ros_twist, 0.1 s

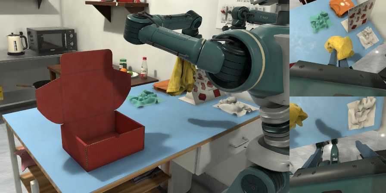R 337 -245 324, 0 0 -100, 0 -100 0, 110. L 449 -28 336, 43 -38 -82, -68 -73 -1, 7. Base. Camera -373 894 570, 72 -60 -33, -63 -78 3

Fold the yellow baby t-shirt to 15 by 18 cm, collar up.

right_twist: {linear: {x: 0.000, y: 0.000, z: 0.000}, angular: {x: 0.00, y: 0.00, z: 0.00}}
right_gripper: {position: 0.110}
left_twist: {linear: {x: 0.017, y: -0.011, z: 0.203}, angular: {x: -0.40, y: -0.44, z: 0.01}}
left_gripper: {position: 0.005}
cmd_vel: {linear: {x: 0.000, y: 0.000}, angular: {z: 0.00}}
